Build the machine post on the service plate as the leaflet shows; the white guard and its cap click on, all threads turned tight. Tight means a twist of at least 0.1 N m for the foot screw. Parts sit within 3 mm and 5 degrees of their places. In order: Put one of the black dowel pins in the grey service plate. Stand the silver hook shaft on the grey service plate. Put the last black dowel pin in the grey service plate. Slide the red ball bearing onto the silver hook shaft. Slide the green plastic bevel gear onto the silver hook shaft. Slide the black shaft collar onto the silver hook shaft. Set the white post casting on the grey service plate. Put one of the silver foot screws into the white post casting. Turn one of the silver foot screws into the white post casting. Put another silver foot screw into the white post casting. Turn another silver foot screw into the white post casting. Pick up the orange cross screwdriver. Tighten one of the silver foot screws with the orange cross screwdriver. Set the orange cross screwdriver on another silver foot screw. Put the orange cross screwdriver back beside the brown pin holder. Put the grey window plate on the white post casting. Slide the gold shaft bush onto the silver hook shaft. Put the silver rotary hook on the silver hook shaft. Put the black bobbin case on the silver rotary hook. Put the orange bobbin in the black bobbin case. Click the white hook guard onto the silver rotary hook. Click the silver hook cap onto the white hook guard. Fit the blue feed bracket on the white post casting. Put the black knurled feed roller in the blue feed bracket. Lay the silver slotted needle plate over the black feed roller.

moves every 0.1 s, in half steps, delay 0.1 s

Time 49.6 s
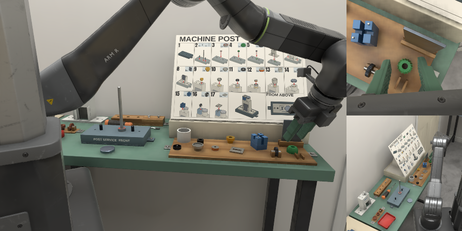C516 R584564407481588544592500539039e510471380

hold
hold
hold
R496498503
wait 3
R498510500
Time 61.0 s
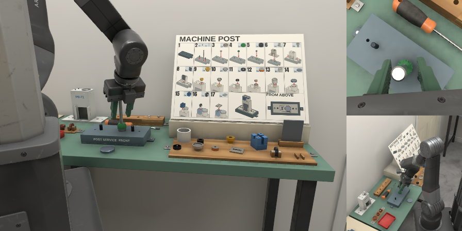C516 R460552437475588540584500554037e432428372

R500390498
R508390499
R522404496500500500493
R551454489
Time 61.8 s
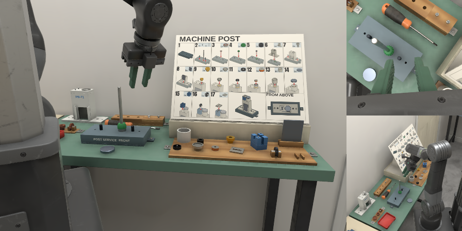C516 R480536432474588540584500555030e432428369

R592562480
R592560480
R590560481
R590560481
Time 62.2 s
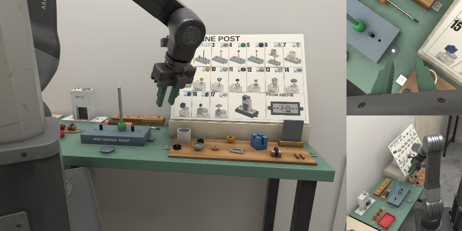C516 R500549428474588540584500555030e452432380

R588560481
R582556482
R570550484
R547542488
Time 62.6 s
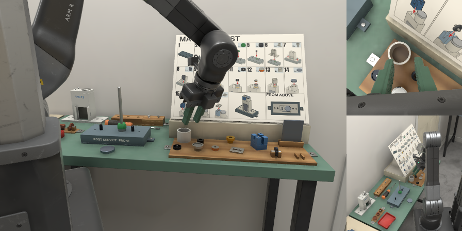C516 R518561424474588540584500555030e471440386

R525532494
R508516499
hold
R498500500
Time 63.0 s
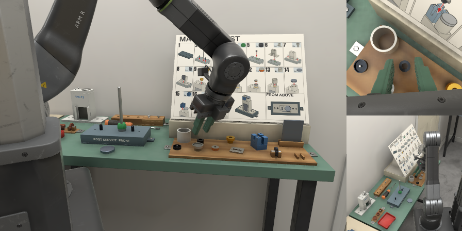C516 R522565423475588540584500555030e476443387

hold
hold
R498510498
R498522498
R498528500
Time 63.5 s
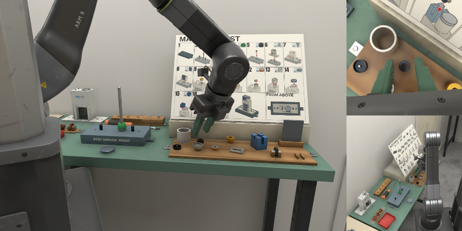C516 R522567423475588540584499554030e478444387

R498528500
R498522500
R498514500
R498506500
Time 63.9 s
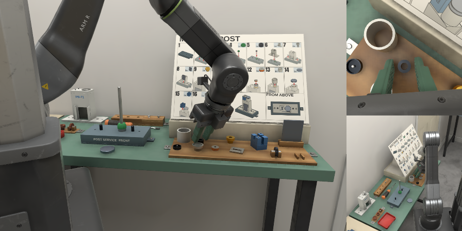C516 R522572423475588540584500554030e481446389

hold
hold
R498500500500500500480
hold
hold
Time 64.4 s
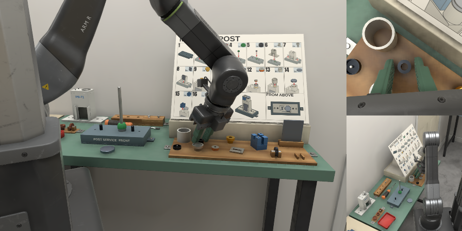C516 R522573423475588540584500554030e481446389

hold
hold
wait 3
R498480500
R494460501
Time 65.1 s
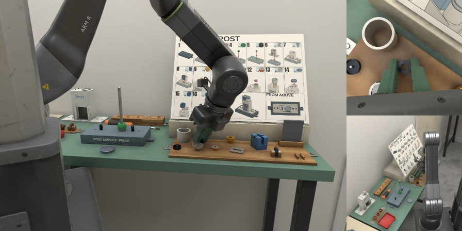C516 R522573423474588540584500554018e480446389

R474444502500496500500
R449438509500492500500
R425434513500488500500
R409436515500486500500
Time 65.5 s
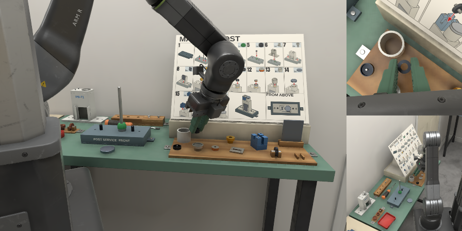C516 R515561424473588539582499557018e467438385

R403438516500482500500
R401440517500480502500
R401440517500480502500
R403440516500480502500
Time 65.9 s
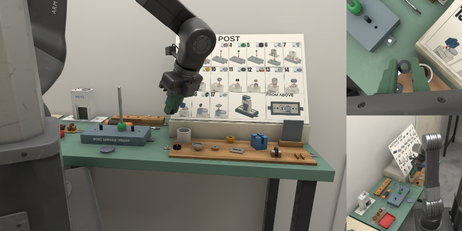C516 R495548428469588535574499568018e448431380

R403438514500482500500
R405440514500482500500
R409444515500484502500
R421452513500488502500
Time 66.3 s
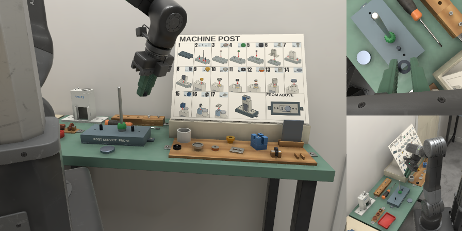C516 R474535431465589530564499577018e431428369

R443470510
R465486506500496502500
R483496505
hold
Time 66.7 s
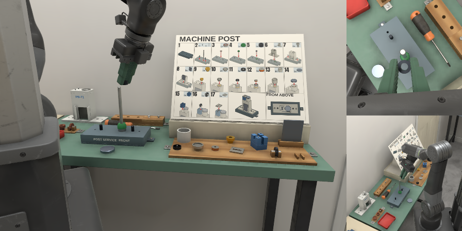C516 R464530433462588528560500580018e427427364

hold
hold
R487504508
R474508517
R476510516
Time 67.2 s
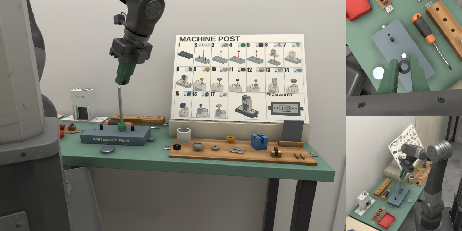C516 R462530435462588528560500580018e427427365

R487510508
R496512503
R498510500
R500506500
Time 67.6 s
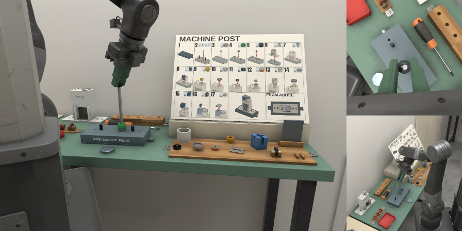C516 R460533436462588528560500580018e427427366

hold
hold
hold
R498510500
R498522500
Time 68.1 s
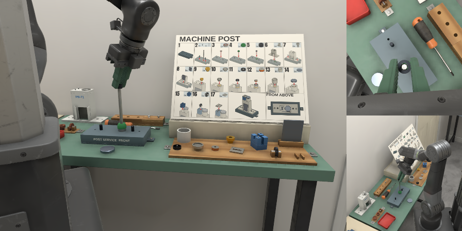C516 R460533436462588528560500580018e428427366

R498528498
R500526498
R500526500
R498528500
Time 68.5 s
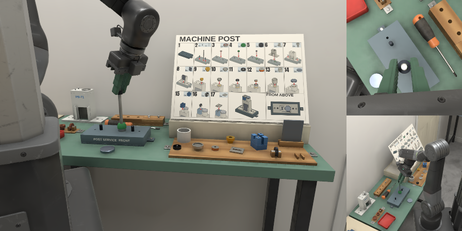C516 R460539436462588528560500580018e430427370

R498528498
R500526498
R500526500
R498528500
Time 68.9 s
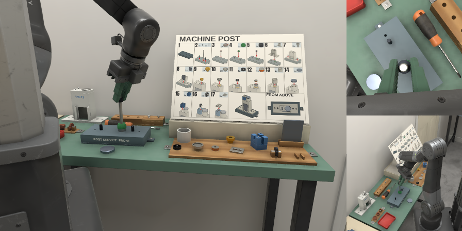C516 R460545436462588528560500580018e433428374

R498528500
R500526500
R500526498
R498526498
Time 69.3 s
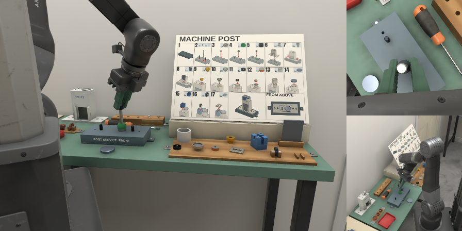C516 R460551436462588528560500580018e437429379

R498526498
R498528500
R500528500
R500526500
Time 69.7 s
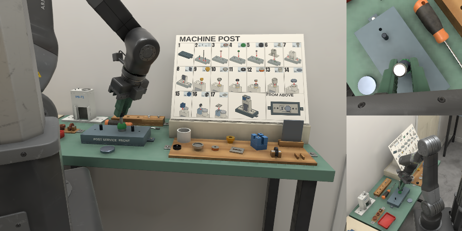C516 R460557436462588528560500580018e440430384

R498520498
R498516498
hold
hold
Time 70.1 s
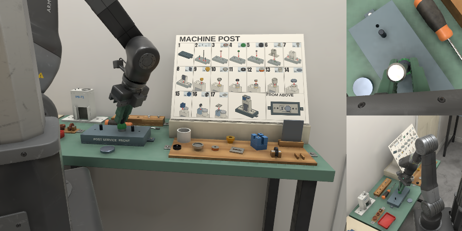C516 R460561436462588528560500580018e442431387

hold
R498500500500500498510
hold
R498500500500500500500
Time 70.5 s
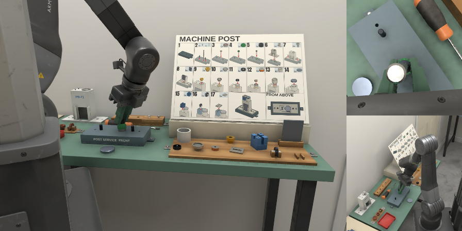C516 R460561436463588528560500580018e442431386

hold
hold
hold
R500500498
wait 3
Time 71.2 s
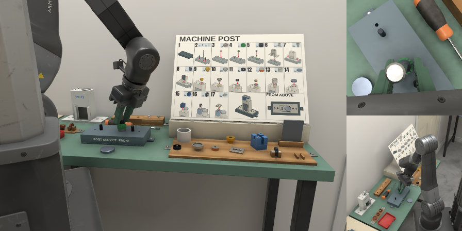C516 R460562436463588528560500580028e442431387

R498480500
R498456500
R498426498
R498406498
R496392501498498498500
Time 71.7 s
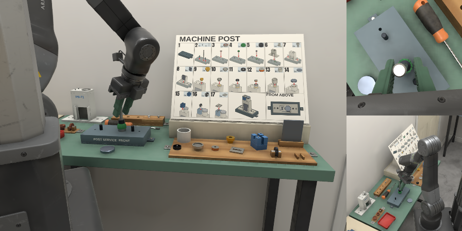C516 R460550436463588528560500580028e434428375

R489394508497494494500
R467418530494488489500
R444448554489484486540
R429480573489480484500
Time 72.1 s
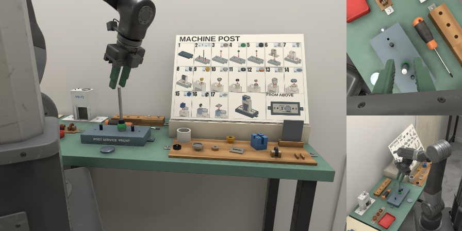C516 R455531440467591523555499583028e426427365

R424502580489478484500
R424514580491478481500
R424516580490478479500
R422514578492478479500
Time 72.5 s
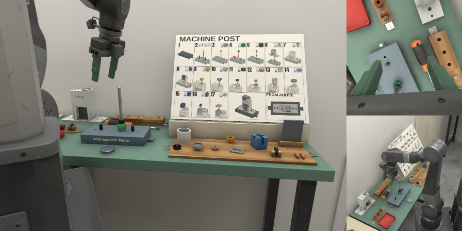C516 R440531457477597511541500591068e427428377

R422514580492478479500
R424512580494478479500
R426512579495480481500
R431512573497484484500
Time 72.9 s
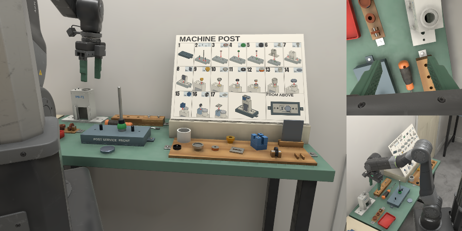C516 R424534474492600502526500597068e421432394

R438514565498488488500
R457516546499492494500
R476518524502496498500
R491512508
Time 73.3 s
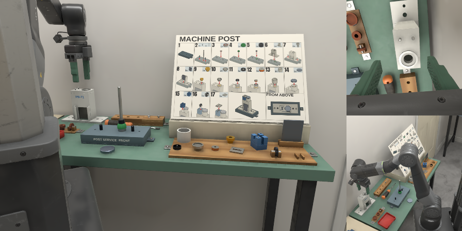C516 R412537487500600499518501598068e415436405

hold
R500498498500500500500
hold
hold
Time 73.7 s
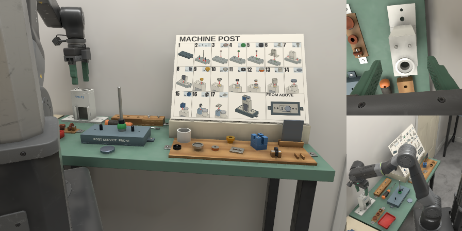C516 R412538487500600500518500598068e415436405

hold
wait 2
R501498496
hold
hold
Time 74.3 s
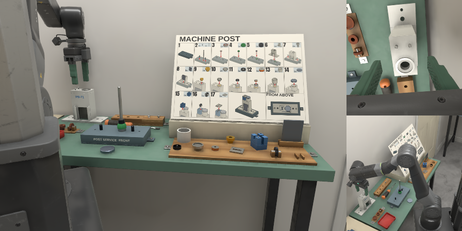C516 R412538487500600500518500598068e415436405

R502498498
hold
R502506498
R500520498
R500536498
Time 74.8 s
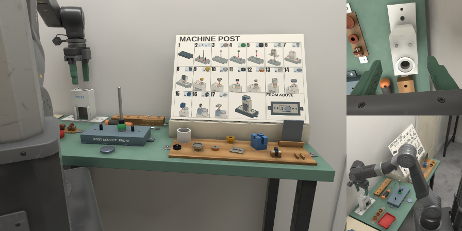C516 R412539487500600500518500598068e415437406

R500548498
R502552498
R502546498
R502534498
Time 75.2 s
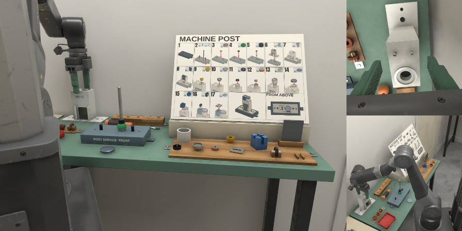C516 R412549487500600500518500598068e414439411

R500522498
R500510498
hold
hold
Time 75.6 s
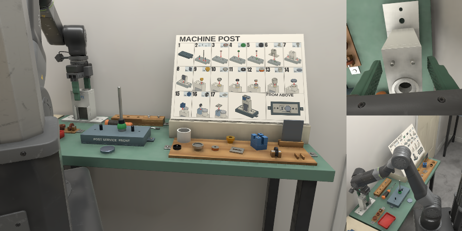C516 R412554487500600500518500598068e413440413

R500498498500500500466
hold
hold
hold
hold
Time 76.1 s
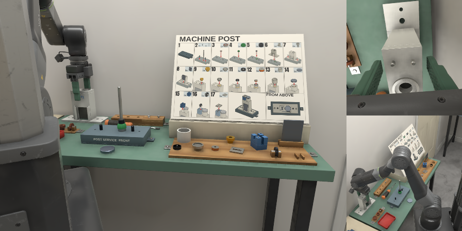C516 R412554487500600500518500598045e413440413

hold
hold
hold
R500482498
R500460498
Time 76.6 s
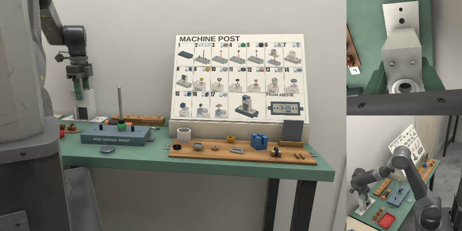C516 R412554487500600500518500598044e413440412

R500426498
R502396498
R510384488
R522388476
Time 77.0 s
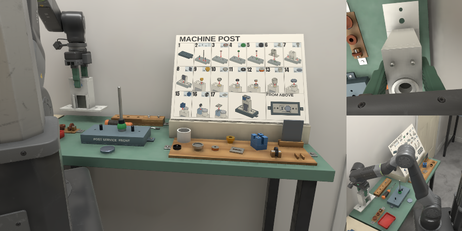C516 R413536486500600499518501598044e416436404

R539406453502498500500
R554424436
R566438424500498500500
R568444422
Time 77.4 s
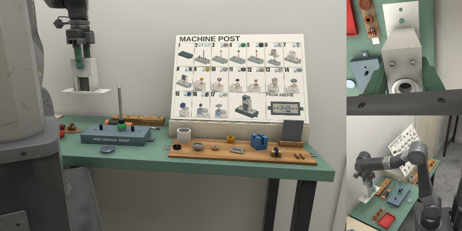C516 R423521474500600500517500599044e421430387

R568446422502498500500
R568446422502498500500
R568446420500498500500
R568446422500498500500
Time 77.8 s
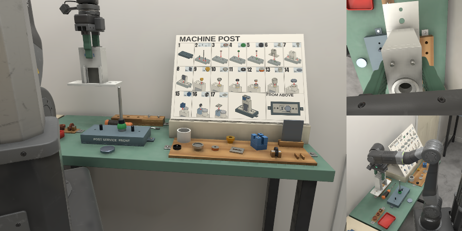C516 R438511457500600500515500599044e425427369

R568446422
R566452422500498498500
R563480427500498498500
R554514436500498500500
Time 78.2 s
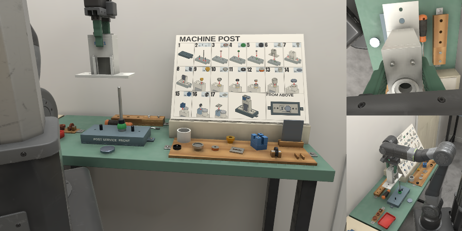C516 R452504441500600500513500599044e424427354

R534546462500498500500
R514564485
R500572500
R498572500
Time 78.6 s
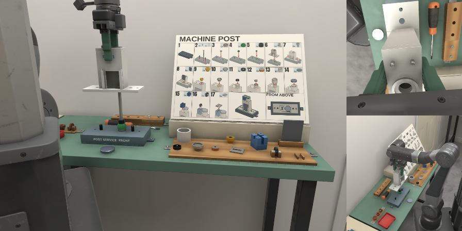C516 R456518436500600500512500599044e424427355

R498568500
R500564498
R500550498
R500534498
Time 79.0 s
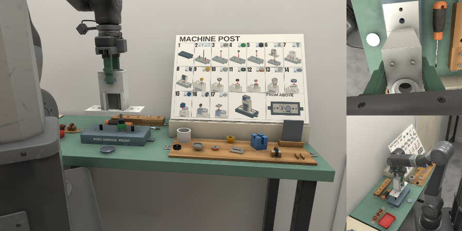C516 R456533436500600500513500599044e425427362

R498514500
hold
hold
hold
hold
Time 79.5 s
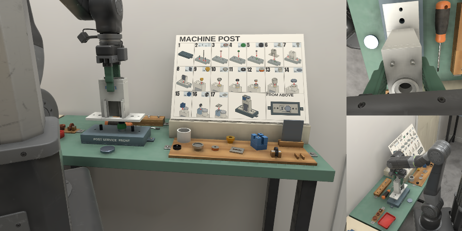C516 R456536436500600500513500599044e426427364

hold
hold
R498492498
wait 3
R498494500
R498498500
R498502498
R500502498
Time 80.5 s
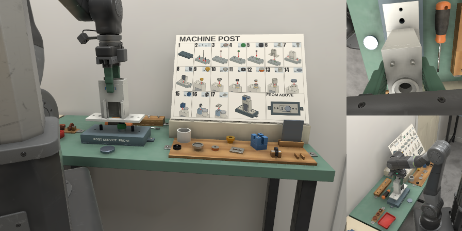C516 R456537436500600500513500599044e426427365

R500502498
R500502498
R498502498
R498502500
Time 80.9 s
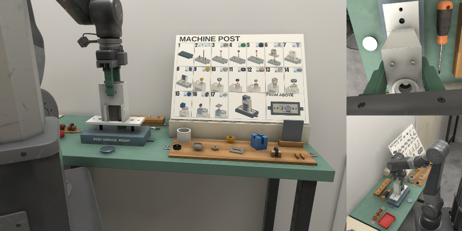C516 R456540436500600500513500599044e426427367

R500502500
R500502498
R499502496
R498502498
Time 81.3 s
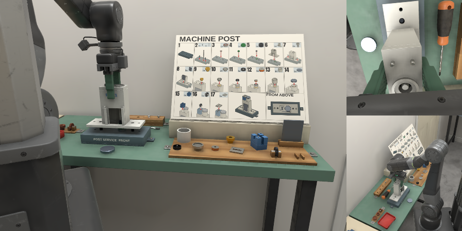C516 R456542436500600500513500599044e426427369

R498502500
R498502498
R500502498
R500502498
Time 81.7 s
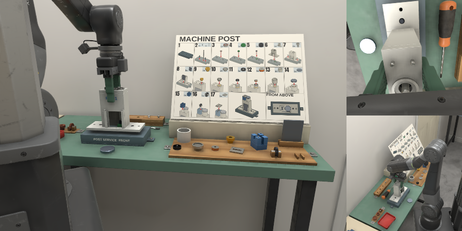C516 R456545436500600500513500599044e427427370

R500502500
R498502498
R498500498
hold
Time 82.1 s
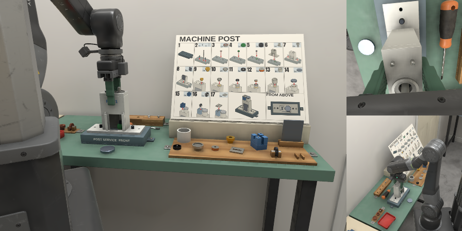C516 R456546436500600500512500599044e427428372

hold
R498492498
hold
hold
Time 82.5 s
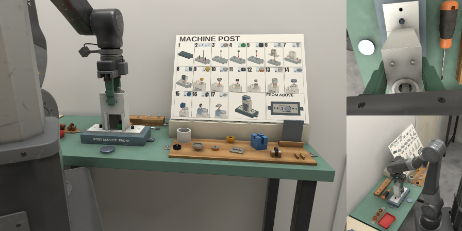C516 R456546436500600500513500599044e427428372

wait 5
R498500498500500500510
R498500498500500500508
R498498498
hold
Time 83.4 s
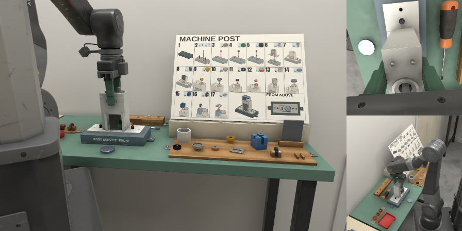C516 R456546436500600500513500599044e427427372

hold
hold
hold
hold
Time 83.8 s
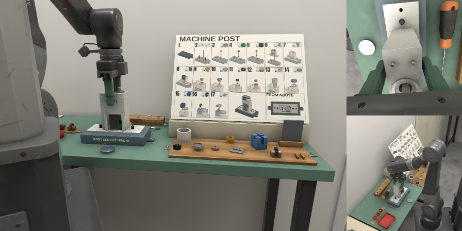C516 R456546436500600500513500599052e427427372

R500484500
R500466500
R500440498
R503424504500496500500
R518434523500476500500
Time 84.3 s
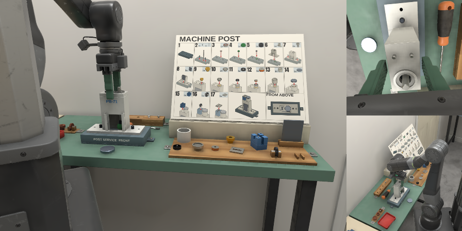C516 R456537436500600500512500599052e426427364

R536460545500456500471
R546498557500442500500
R547530559500436500500
R544544555500434500500
